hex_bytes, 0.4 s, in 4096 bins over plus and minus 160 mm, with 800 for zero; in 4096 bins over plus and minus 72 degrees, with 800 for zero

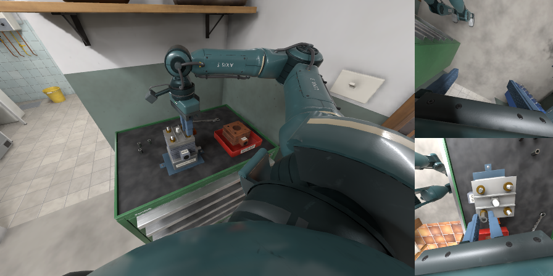R -68 293 370, 0 100 0, -54 0 84, 20. L -521 189 -157, 0 100 0, -70 0 -72, 110. Base. Head -46 42. Camera 463, 0 67 75, 100 0 0

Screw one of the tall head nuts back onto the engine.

8007FF8007FA7FC2A7D09800800800800800800000800800800800800
